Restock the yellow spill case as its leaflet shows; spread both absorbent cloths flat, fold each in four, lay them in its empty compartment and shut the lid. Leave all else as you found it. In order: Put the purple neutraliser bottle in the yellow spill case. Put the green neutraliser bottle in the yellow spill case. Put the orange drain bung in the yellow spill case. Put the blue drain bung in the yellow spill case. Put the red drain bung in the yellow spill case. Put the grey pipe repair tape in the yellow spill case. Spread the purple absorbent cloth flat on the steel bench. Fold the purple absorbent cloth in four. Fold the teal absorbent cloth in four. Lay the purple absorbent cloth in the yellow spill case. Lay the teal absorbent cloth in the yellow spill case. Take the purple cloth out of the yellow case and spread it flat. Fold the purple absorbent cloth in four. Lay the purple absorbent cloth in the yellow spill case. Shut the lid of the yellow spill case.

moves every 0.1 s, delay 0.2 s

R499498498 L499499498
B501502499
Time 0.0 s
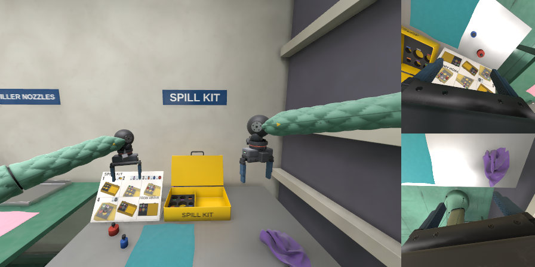C508 R556565380500600500597500526110e655494300 L405583418500600500403500474110e344557310 E484507

B505506495
B510512489
R498499500 B515519484
B519524480
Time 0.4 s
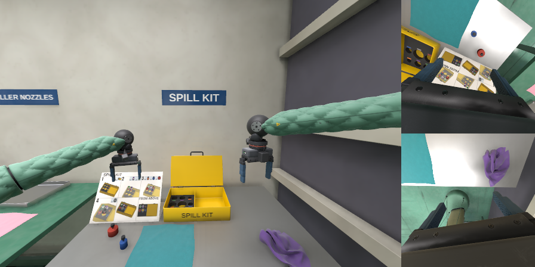C507 R556565380500600500597500526110e654493302 L404582418500600500403500474110e343557309 E484507

B523529476
B527534471
B530537468
B533540465
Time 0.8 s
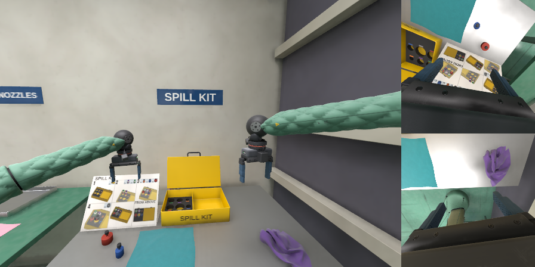C507 R556565380500600500597500526110e654493301 L404583418500600500403500474110e344557311 E484507

B534541465
B535543464
B534541465
B533540466
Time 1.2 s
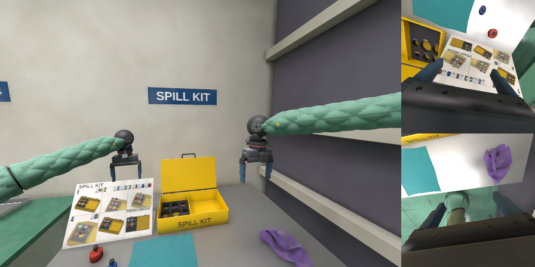C508 R556565380500600500597500526110e656494301 L405583418500600500403500474110e345557307 E484507

B531539467
B529536469
L500498498 B525531473
B521526478
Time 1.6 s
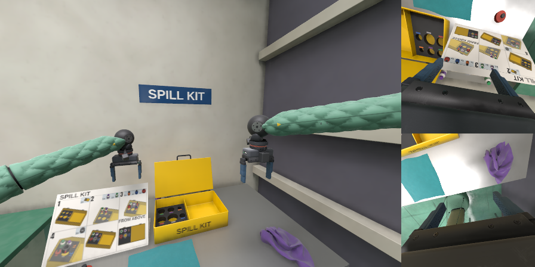C508 R557565380500600500597500526110e657494301 L405583418500600500403500474110e345557308 E484507

B517521483
B512515487
B506508493
hold
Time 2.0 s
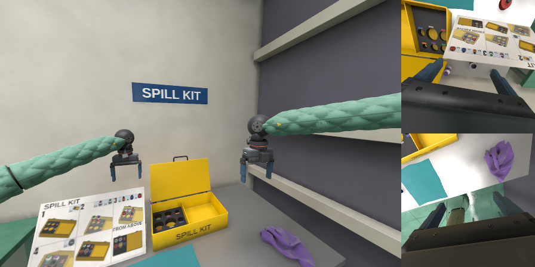C508 R557565379500600500597500526110e656494299 L405583418500600500403500474110e345556310 E484507

hold
hold
hold
hold
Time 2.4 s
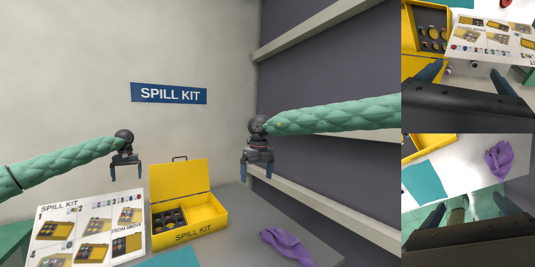C507 R557565380500600500597500526110e655494300 L405582418500600500403500474110e344557311 E484507

hold
hold
hold
hold
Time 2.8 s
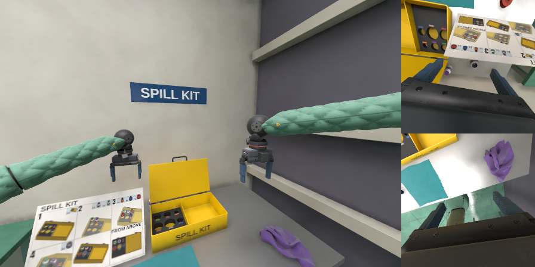C508 R556565380500600500597500526110e655494300 L405583418500600500403500474110e344557310 E484507

hold
hold
R499499499
Re494495509 L499500498e504501505
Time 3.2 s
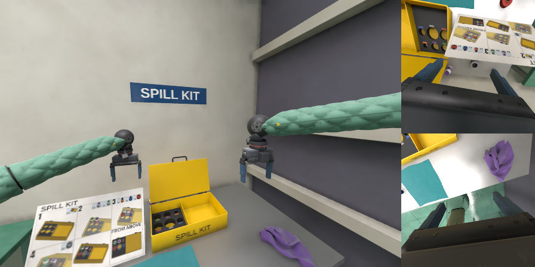C508 R556565380500600500597500526110e655494300 L405583418500600500403500474110e344557310 E484507

R499499498e495492509 Le504499504
Re495490510 Le503497504
Re495489511 Le503496504
Re495487512 Le503494504
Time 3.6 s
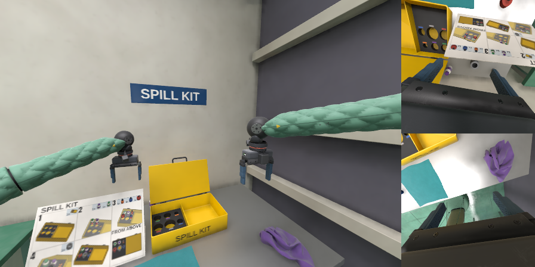C508 R556568380500600500597500526110e655494301 L405586418500600500403500474110e343558310 E484507

Re495485512 Le503493504
Re495483513 Le503493504
Re495482513 Le503492504
Re494482514 Le503491504
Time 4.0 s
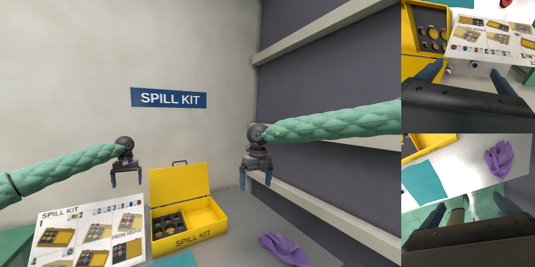C508 R556577380500600500597500526110e655498303 L405594418500600500403500474110e343563309 E484507

Re494483514 Le504492504
Re494483514 Le504491504
Re494483513 Le504492504
Re493484513 Le504493504
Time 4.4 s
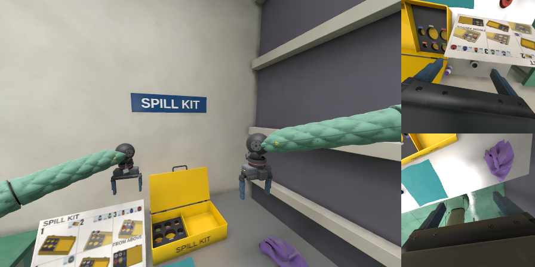C508 R556585379500600500597500526110e655499305 L405603418500600500403500474110e342566309 E484507

Re493485513 Le504493505
Re493487513 Le505494505
Re494490511 L499498499e505496505
R500497498e494492510 Le505498505
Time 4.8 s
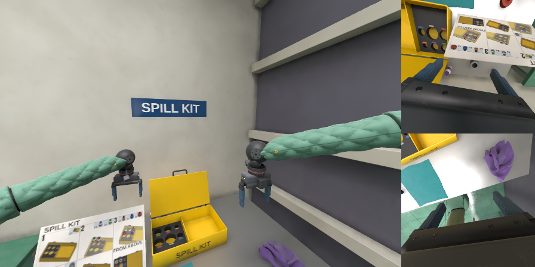C508 R556592379500600500597500526110e655500308 L405610418500600500403500474110e341569308 E484507

Re494494509
hold
hold
hold
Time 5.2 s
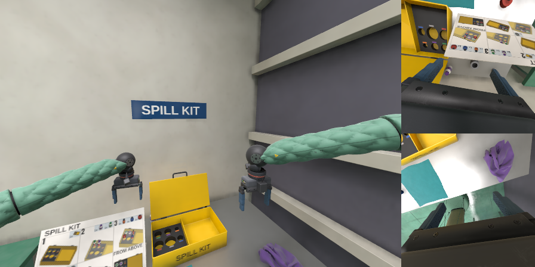C508 R557595379500600500597500526110e655501308 L405612418500600500403500474110e341571308 E484507

hold
E502508
E507531
E515565
E523598
E529621
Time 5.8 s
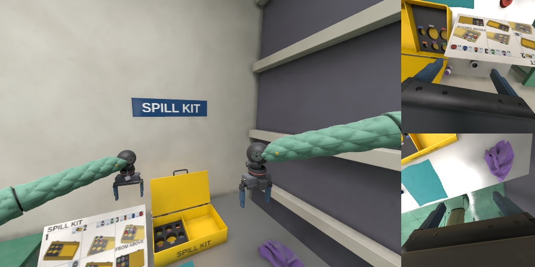C513 R560592377500600500597500524110e657499304 L410610420500600500403500477110e343568312 E486513

R499498499 E530627
E527613
E520585
hold
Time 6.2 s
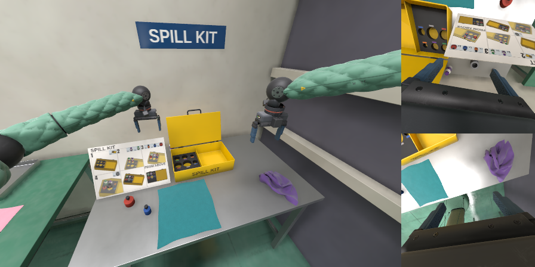C539 R576583371500600500599500513110e664489288 L431600430500600500401500487110e353559330 E492539

hold
hold
hold
hold
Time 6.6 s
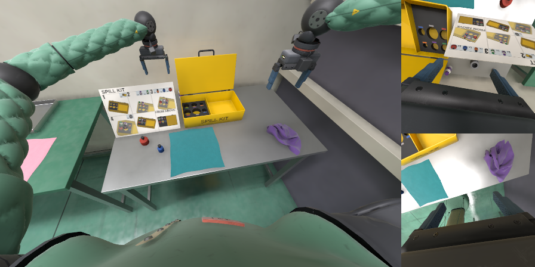C552 R584578369500600500600500507110e667485281 L442596436500600500400500493110e359554340 E495552

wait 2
R499497498 L499497498
R499491498e495491509 L499491498e506495504
R499482498e495483509 L499482498e506487505
R499475498e495477509 L499475499e507481505
R499474498e495477509 L499475498e507481505
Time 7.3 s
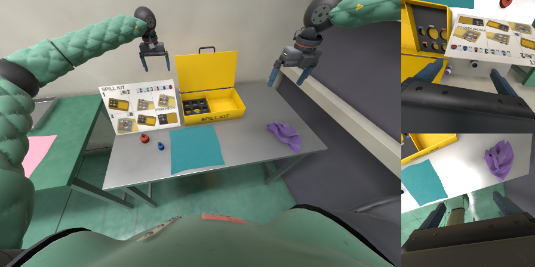C553 R584578369500600500600500507110e667484280 L442595435500600500400500493110e359554340 E495552

R499477498e495478510 L499478498e507482505
R499483499e495479511 L499484499e507485505
R500492499 L499493499
hold
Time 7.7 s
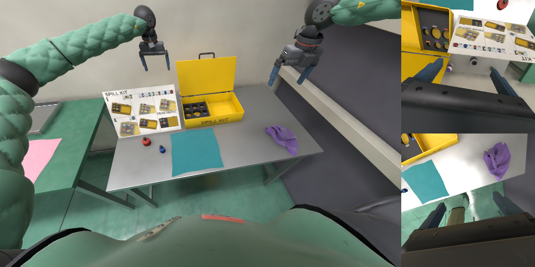C552 R584577369500600500600500507110e668484281 L442595435500600500400500493110e359553340 E495552

R499499499 L499499499
hold
hold
hold
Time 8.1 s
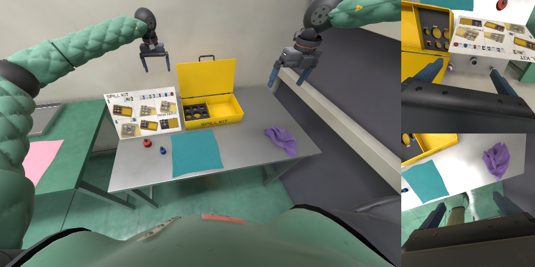C553 R584578369500600500600500507110e667485281 L442596435500600500400500493110e359554340 E495552

B504500499
B510501497
B517501494
B522501492
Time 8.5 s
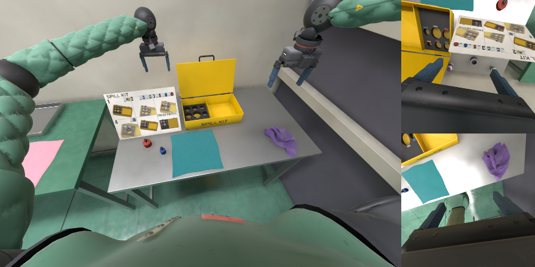C552 R584578370500600500600500507110e667485282 L442595436500600500400500493110e359554341 E495552

B525502492
B527502491
B526501491
B524501492
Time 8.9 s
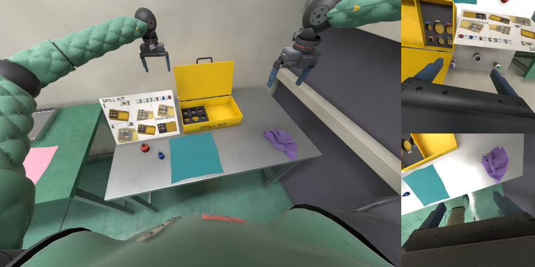C553 R584579370500600499600500507110e667485282 L442597436500600500400500493110e360555342 E495552

B519501494
B514501495
B508501497
hold
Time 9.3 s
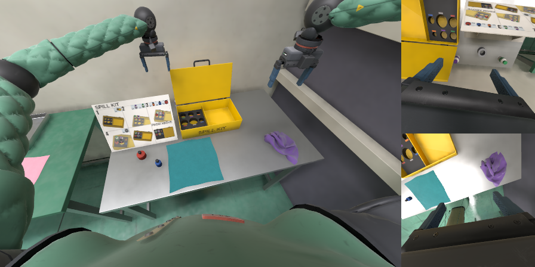C553 R584578369500600500600500507110e668485279 L443596435500600500400500493110e359554340 E495552

hold
hold
hold
hold
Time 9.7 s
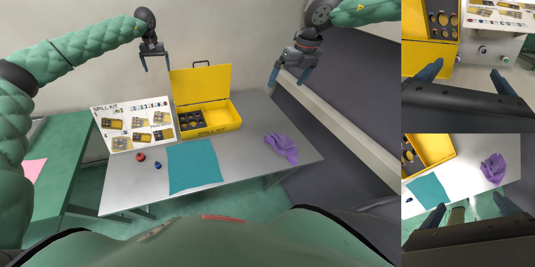C552 R584578369500600500600500507110e668485280 L442595435500600500400500493110e359554340 E495552

L498490506500499500500
L497482510500497499494
L498484509499491497500
L499493505497485496489
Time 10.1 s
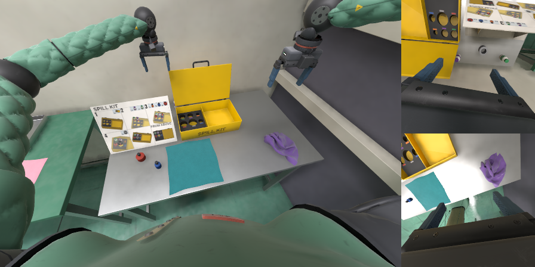C553 R584578369500600500600500507110e667485281 L442592438500600500400500491110e361553341 E495552

L499497504497482496500
L499498505497481496495
L499498506497482495500
L500498506497482495495
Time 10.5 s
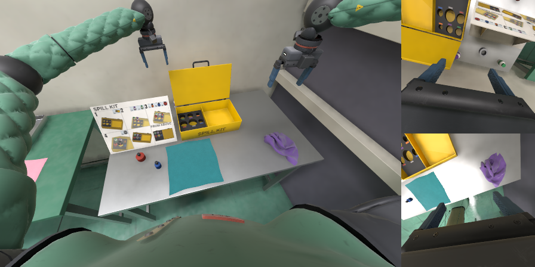C552 R584578369500600500600500507110e667485281 L442591441506600496406505467094e362553342 E495552

L500498507497482495500
L500497507497482495495
L499498508497481495500
L499498508497482496495
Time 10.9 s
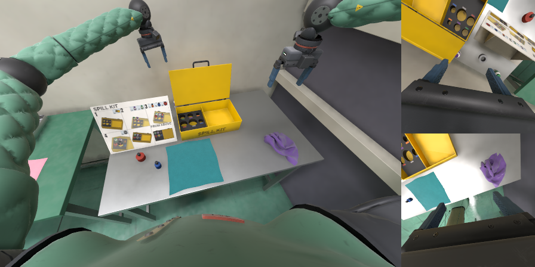C553 R584578369500600500600500507110e668485280 L442590444514599494417508445084e364555343 E495552

L499498509497482496500
L499498510497481495495
L498499509497482495500
L498499509497482495495
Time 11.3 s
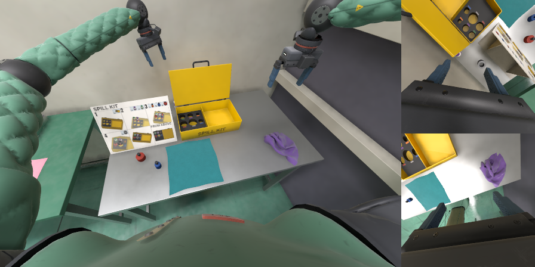C553 R584578369500600500600500507110e667485280 L443590449523597494438510422074e365557344 E495552

L499498510497481495500
L499498510497481495495
L499499508497482496500
L499500508497482496495
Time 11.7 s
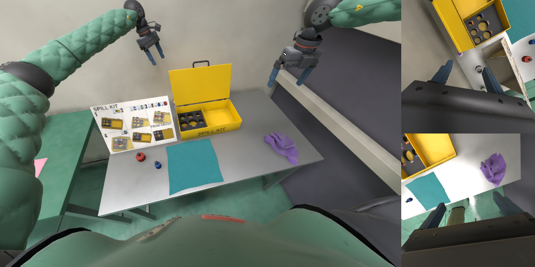C553 R584578369500600500600500507110e668485280 L443590453531595497462509408064e366558344 E495552

L499500508497481495500
L499500508498482495495
L498501507497482496500
L498501507497482495495
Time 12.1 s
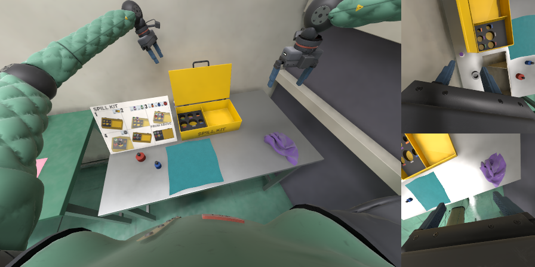C553 R584578369500600500600500507110e668485280 L443591457537593501486506401054e366560344 E495552

L499501506497481495500
L498505506498482496500
L498520509499489497500
L497536511499496499500
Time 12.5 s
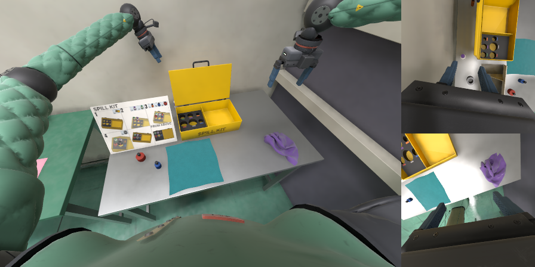C553 R584578369500600500600500507110e668485280 L443592460542591507514501401049e365562343 E495552

L499541507
L499534502
L499519498
L499504498
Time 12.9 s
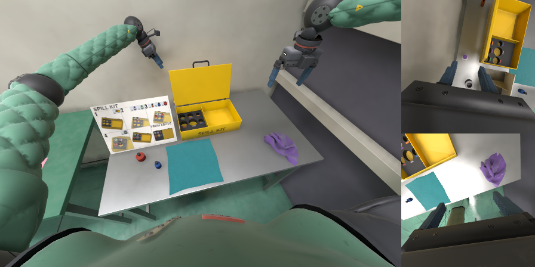C553 R584578369500600500600500507110e667485280 L442608464542590508520499402049e367569343 E495552

hold
hold
hold
hold
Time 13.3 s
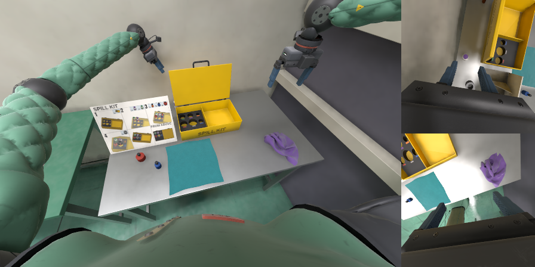C553 R584578369500600500600500507110e668485280 L442610464542590508520500402049e367570343 E495552

hold
L498498498
hold
hold
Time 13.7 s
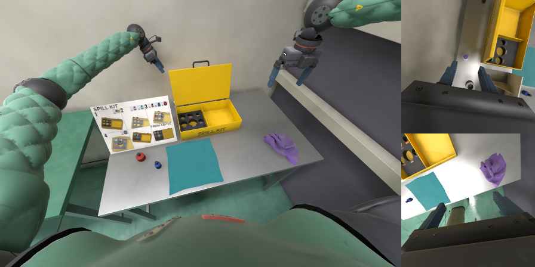C553 R584578369500600500600500507110e668485280 L442610464542590508520500402049e367570343 E495552

hold
hold
Le507491505
Le505481505
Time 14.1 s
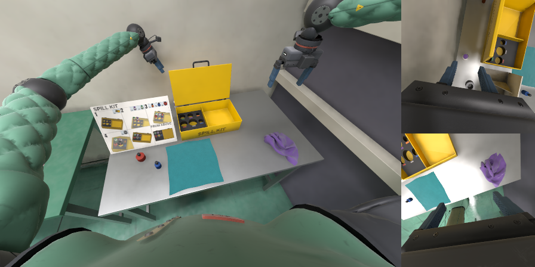C553 R584578369500600500600500507110e668485280 L442609464542590508520500402049e367570343 E495552

Le504472505
Le506472506
Le508472507
Le509471507
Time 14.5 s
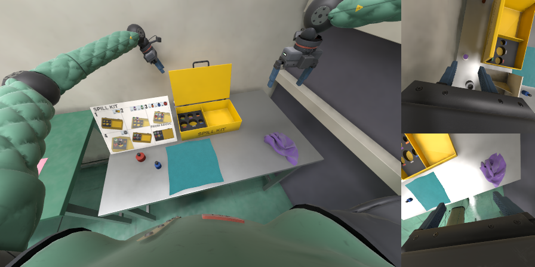C553 R584578369500600500600500507110e668485280 L442610464542590508520500402049e365559343 E495552

Le510473506
Le512472507
Le514468507
Re495499510 Le518454509
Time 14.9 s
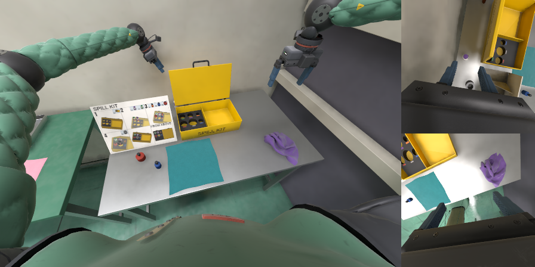C552 R584578369500600500600500507110e667485280 L442609464542590509520500402049e365550344 E495552

Le523440509
L497494499501499500500e523450509
Le521473508
Le522481509
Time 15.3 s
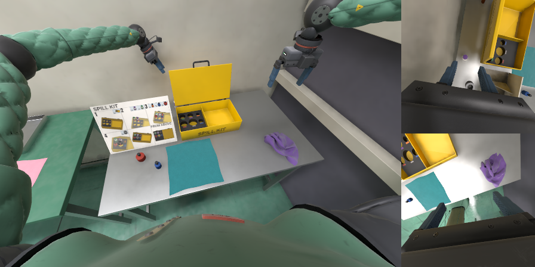C553 R584578369500600500600500507110e668485280 L442609464543590509520500402049e369531344 E495552

Le524482510
Le525483510
Le524487510
hold
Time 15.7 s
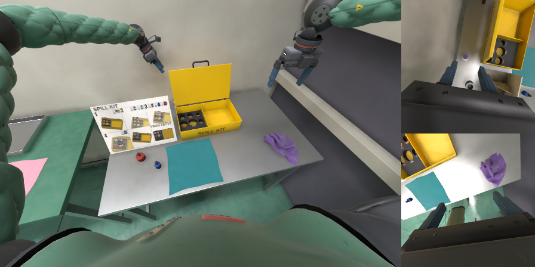C552 R584578369500600500600500507110e667485281 L442610464543590509520500402049e375520345 E495552

L500497498
hold
hold
hold
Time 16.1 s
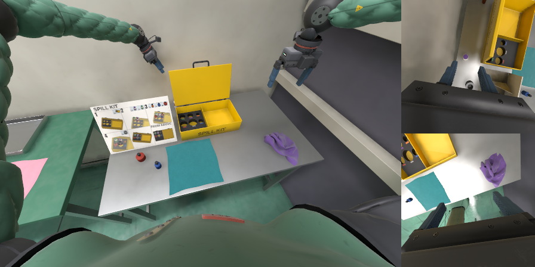C553 R584578369500600500600500507110e667485280 L442610464543590509520500402049e377517345 E495552

L499516498e504526509
L499533498e499543510
L499548498e501553513
L498552499
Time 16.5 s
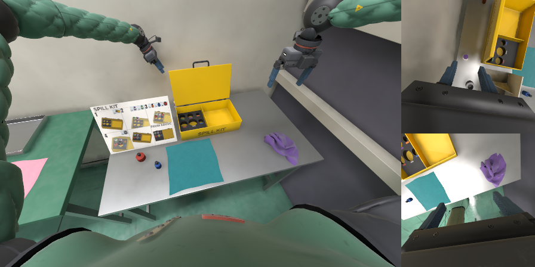C552 R584578369500600500600500507110e667485281 L442617464542590509520500402049e375524347 E495552

L499558497
L499556497
L500555497e516544512
L501554497e520543513
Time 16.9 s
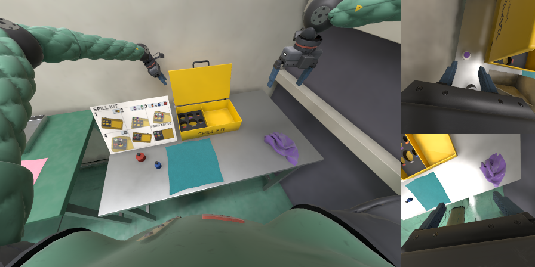C553 R584578369500600500600500507110e668485280 L442640464543590508520500402049e376539349 E495552

L508544500
L516533502
L521520505
L524513504
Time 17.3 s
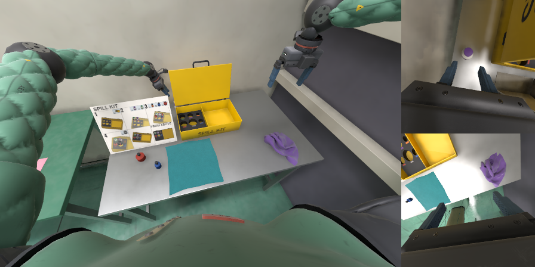C553 R584578369500600500600500507110e668485280 L444658464543590508520500402049e381551352 E495552

L516504502
L505499500
hold
hold
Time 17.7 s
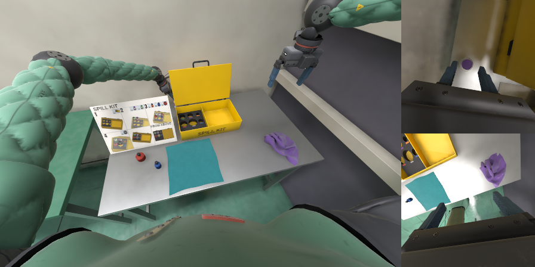C553 R584578369500600500600500507110e667485280 L452663466542590509520500402049e386555354 E495552

L499498499
hold
L500498499
L500497499
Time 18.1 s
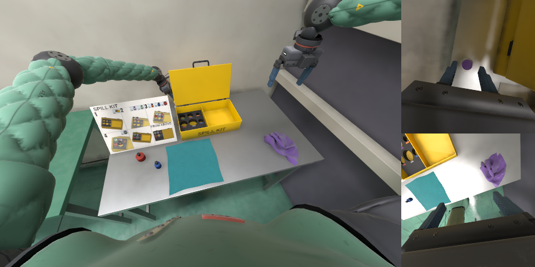C553 R584578369500600500600500507110e668485280 L452663466543590509520500402049e387555355 E495552

hold
hold
hold
L501507499
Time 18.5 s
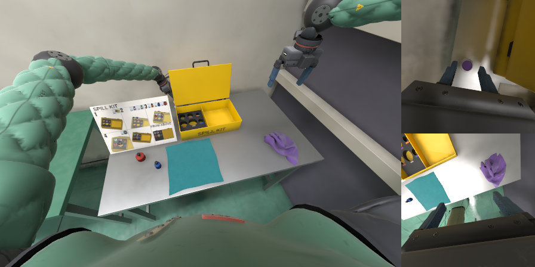C553 R584578369500600500600500507110e667485280 L452663466543590509520500402049e387555355 E495552

L504515500
L505520500
L504517500
L502511499
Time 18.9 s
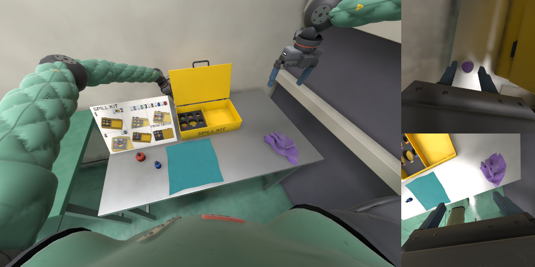C553 R584578369500600500600500507110e667485280 L454669467543590509520500402049e389559355 E495552

hold
hold
L499497498500500500473
hold
